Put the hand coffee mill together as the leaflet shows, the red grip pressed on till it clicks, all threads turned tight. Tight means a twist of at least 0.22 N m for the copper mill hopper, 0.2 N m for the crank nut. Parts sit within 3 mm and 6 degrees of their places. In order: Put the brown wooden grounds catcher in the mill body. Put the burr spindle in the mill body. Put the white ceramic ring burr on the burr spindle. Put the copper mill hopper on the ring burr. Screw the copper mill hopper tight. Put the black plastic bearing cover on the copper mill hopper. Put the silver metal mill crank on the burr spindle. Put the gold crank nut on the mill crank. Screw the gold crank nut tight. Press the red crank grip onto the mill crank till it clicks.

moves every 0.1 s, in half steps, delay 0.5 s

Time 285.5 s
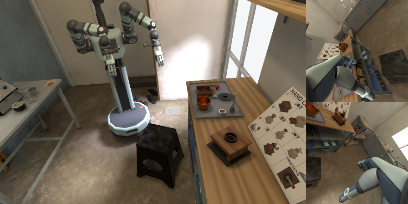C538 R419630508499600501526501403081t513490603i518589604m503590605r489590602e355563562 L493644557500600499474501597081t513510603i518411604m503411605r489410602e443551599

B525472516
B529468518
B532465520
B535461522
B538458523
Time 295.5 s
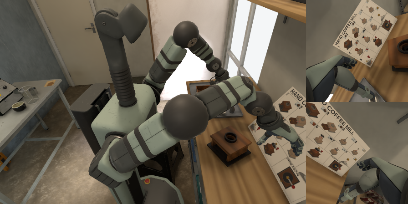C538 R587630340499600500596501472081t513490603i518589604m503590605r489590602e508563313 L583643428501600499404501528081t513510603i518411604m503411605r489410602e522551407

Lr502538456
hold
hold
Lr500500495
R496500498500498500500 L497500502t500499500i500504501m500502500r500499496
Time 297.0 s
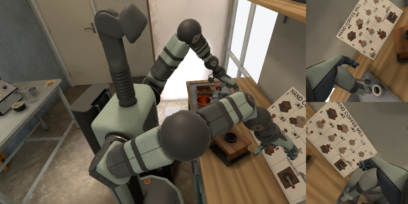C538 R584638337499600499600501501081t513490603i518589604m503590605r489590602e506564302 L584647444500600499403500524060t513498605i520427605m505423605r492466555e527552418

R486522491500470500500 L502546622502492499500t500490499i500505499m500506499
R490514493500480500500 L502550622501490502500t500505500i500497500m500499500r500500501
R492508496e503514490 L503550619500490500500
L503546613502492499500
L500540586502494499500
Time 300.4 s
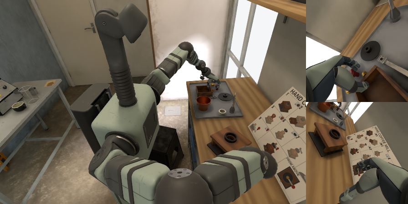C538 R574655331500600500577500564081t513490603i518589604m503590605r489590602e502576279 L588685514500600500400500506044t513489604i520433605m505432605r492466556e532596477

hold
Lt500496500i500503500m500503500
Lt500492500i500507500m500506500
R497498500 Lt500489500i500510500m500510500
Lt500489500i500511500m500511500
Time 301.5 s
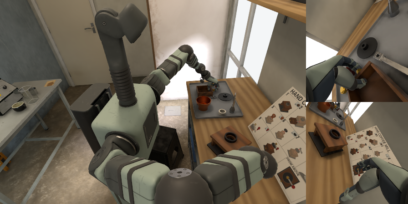C538 R574655331500600500577500564081t513490603i518589604m503590605r489590602e502576279 L588689514500600500400500506025t513480605i520442605m505442605r492466556e532598478

Lm499508498r500500498
Li499509498r500500498
Lt501486496r500500498
hold
Lt502485496i500507498m500506498r500499498
hold
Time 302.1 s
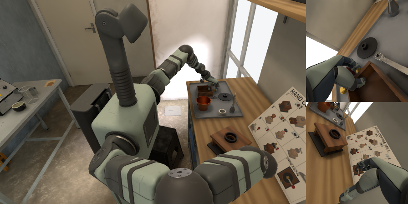C538 R574655331500600500577500564081t513490603i518589604m503590605r489590602e502576279 L588689514500600500400500506023t513477604i519442605m506442604r492466552e532598478

hold
L498486497r500499498
L498474497
L499458498
L497444500
L498422497
L495406494500502500500
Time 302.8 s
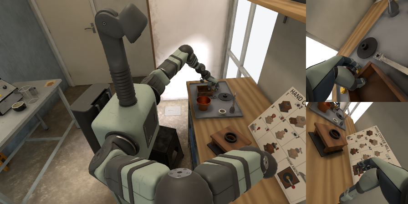C538 R574655331500600500577500564081t513490603i518589604m503590605r489590602e502576279 L588689514500600500400500506023t513478604i520443605m505443604r492465549e532598478

L491410482500508500500
L485428467501516502500
L475456441501528502500
L465478418500540500500
L458492399500548500500
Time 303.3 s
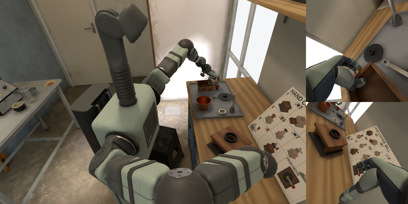C538 R574655331500600500577500564081t513490603i518589604m503590605r489590602e502576279 L588675514500600500400500506023t513478604i520443605m505443604r492464547e531589475

L454496387498554501500
L452498381498558501500
L452498381498558501500e516478452
L450500382498558501500e511474452
L449500380498558501500e504470452
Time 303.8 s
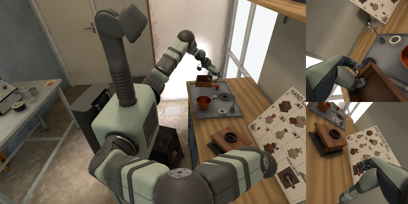C538 R574655331500600500577500564081t513490603i518589604m503590605r489590602e502576279 L581662497500600501406500535023t513478604i520443605m505443604r492464547e532574465

L451500379498558501500e503472448
L452498381500558500500e509478436
L450498382501558502500
L452500381500558503500
L452500381498558501500
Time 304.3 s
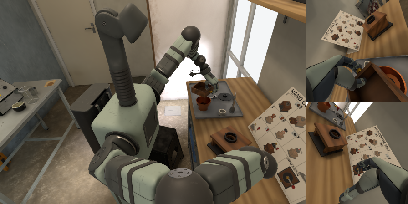C538 R574655331500600500577500564081t513490603i518589604m503590605r489590602e502576279 L570662468500600500433500574023t513478604i520443605m505443604r492464547e535568454

L450498382498556501500
L450498382500556500500
L449498383500556500500
L451498384498558501500
L451500384498558501500e470494415
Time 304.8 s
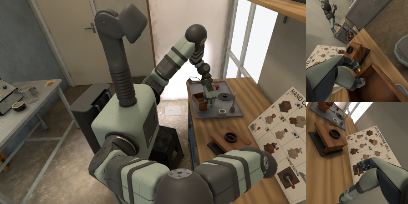C538 R574655331500600500577500564081t513490603i518589604m503590605r489590602e502576279 L558662436500600501481499598023t513478604i520443605m505443604r492464547e537562435

L451500384500556500500e460486435
L451498386500556500500e460480460
L451498386498556501500e467484480
L454500387498556501500e481492492
L458506399500550500500e499502496
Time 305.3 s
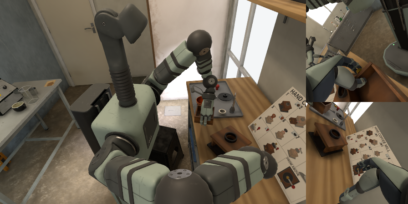C538 R574655331500600500577500564081t513490603i518589604m503590605r489590602e502576279 L545662405500600500534500594023t513478604i520443605m505443604r492464547e535561409

L466516416499540498500e514514489
L476540445497526500500e533532485
L485562471498514501500e544548479
L496572491498506501500e548556484
L502572503e550556497
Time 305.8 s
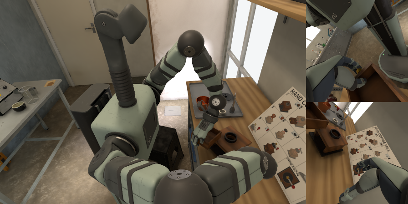C538 R574655331500600500577500564081t513490603i518589604m503590605r489590602e502576279 L532663372500600501579499561023t513478604i520443605m505443604r492464547e525557397

L506558508t501485496i498508498m501505498e542548503
L506542508e529538498
L508528507e518526497
L506520505e513520497
L502510503e507512500
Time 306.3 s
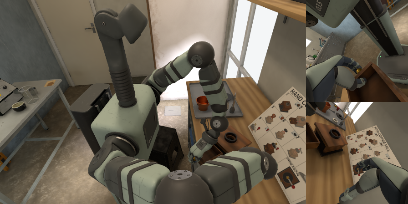C538 R574655330500600500577500564081t513490603i518589604m503590605r489590602e502576279 L529679363499600501587500550023t513478604i520443605m505443604r492464547e536569394

Le503504500
hold
hold
hold
hold
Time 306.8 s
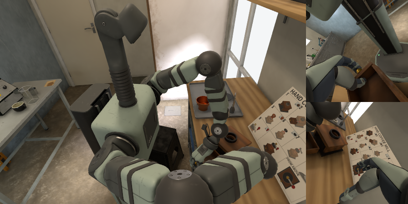C538 R574655331500600500577500564081t513490603i518589604m503590605r489590602e502576279 L531687365500600500586500550023t513478604i520443605m506443604r492464547e541575393

hold
L500500503
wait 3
L498498501502496496500
L500498500507488492500
L503498500507488492500
L504498502
L505500504
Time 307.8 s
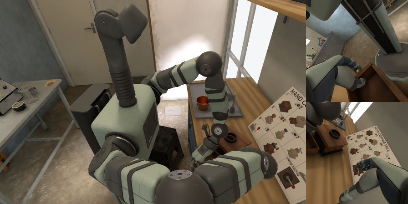C538 R574655331500600500577500564081t513490603i518589604m503590605r489590602e502576279 L531687365500600500586500550023t512478604i520443605m506443604r492464547e541575393

L509500506
L508500507498500501500
L506498505
L506498505
L508500507
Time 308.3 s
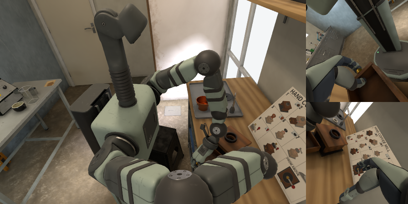C538 R574655330500600500577500564081t513490603i518589604m503590605r489590602e502576279 L532687365504600504583495556023t512478604i520443605m506443604r492464547e539574392

L508502507498500501500
L509502506
L508502507500500503500
L506500505
L507500502
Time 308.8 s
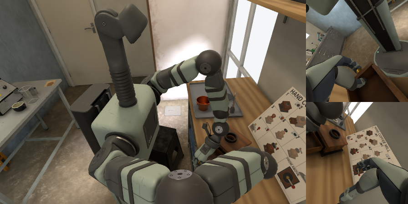C538 R574655331500600500577500564081t513490603i518589604m503590605r489590602e502576279 L535687366503600503583496556023t512478604i520443605m506443604r492464547e541574394

L507500500
L506500498
L506500501t503486496
L504500505
L505500506500502500500
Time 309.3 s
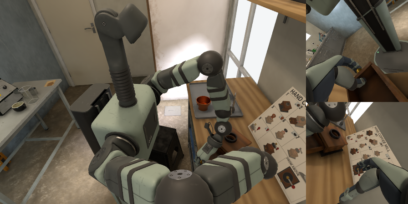C538 R574655331500600500577500564081t513490603i518589604m503590605r489590602e502576279 L537688367501600503583497556023t512478604i520442605m506442604r492464547e542576396

L506500511500504500500
L498500501500500500500
Lt501489497i499511498m499509498
hold
hold
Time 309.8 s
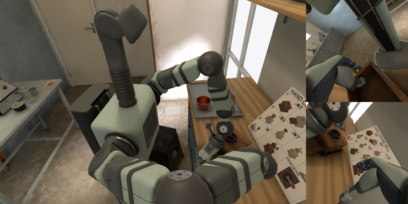C538 R574655330500600500577500564081t513490603i518589604m503590605r489590602e502576279 L539688367501600503583498555023t514477604i520441605m506442605r492464547e543577396

hold
hold
L496498501498502501500t500487496m500506497
L493496500498504501500
L487496500497504502500
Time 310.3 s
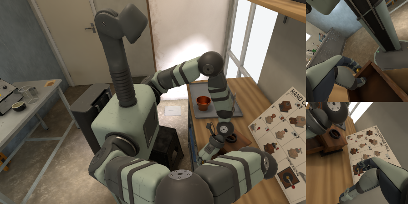C538 R574655331500600500577500564081t513490603i518589604m503590605r489590602e502576279 L539688367501600502583498555023t514477604i520441606m505442605r492464547e543577396

L483494498496506505500
L483494498496504505500
L489496498498502504500
hold
hold
hold
